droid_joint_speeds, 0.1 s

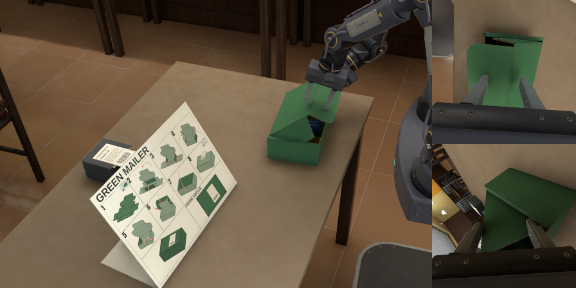R joints 21 42 -24 123 102 59 -55, 448 -263 126, 69 53 -50, -64 12 -76, 74. L joints -70 55 -36 97 8 38 127, 422 -91 193, 24 1 -97, 97 0 24, 54. Torso joints 569. Base. Camera 222 1169 1093, 30 -71 -64, -94 -33 -8

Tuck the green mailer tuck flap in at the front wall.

[0.00, 0.00, 0.00, 0.00, 0.00, 0.00, 0.00, 0.36, 0.11, 0.12, 0.05, -0.04, 0.03, -0.11, -0.04, 0.51, 0.000, 0.000, 0.000, 0.00]
